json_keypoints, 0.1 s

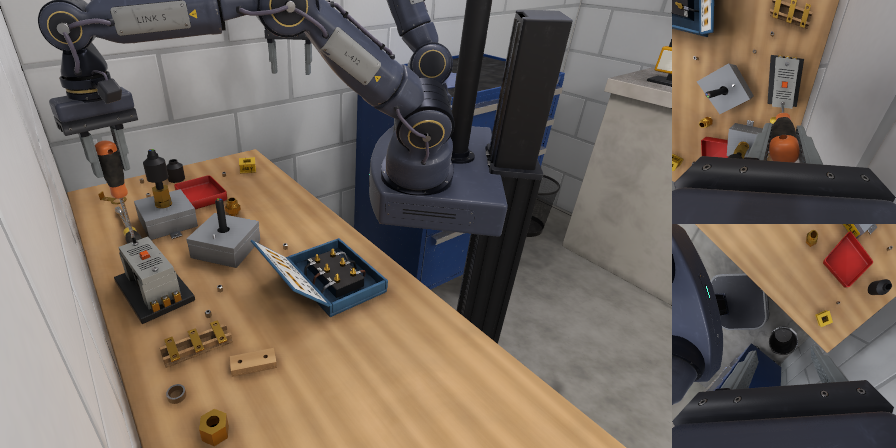R 401 -40 1144, 0 0 -100, 100 5 0, 76. L 569 476 1095, 0 0 -100, 61 79 0, 33. Base. Camera 51 1092 1425, 17 -83 -53, -98 -20 0
{"right": {"points": [401.1, -39.7, 1263.7, 353.0, -42.3, 1143.8, 448.5, -37.1, 1143.6]}, "left": {"points": [569.0, 476.0, 1215.3, 585.0, 497.3, 1095.3, 552.5, 455.2, 1095.3]}, "base": [0.0, 0.0, 0.000]}

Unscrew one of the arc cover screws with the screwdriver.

{"right": {"points": [401.1, -39.9, 1263.6, 353.1, -42.5, 1143.7, 448.6, -37.4, 1143.5]}, "left": {"points": [568.3, 476.5, 1212.3, 570.5, 486.3, 1092.3, 565.3, 466.7, 1092.3]}, "base": [0.1, -0.1, 0.000]}
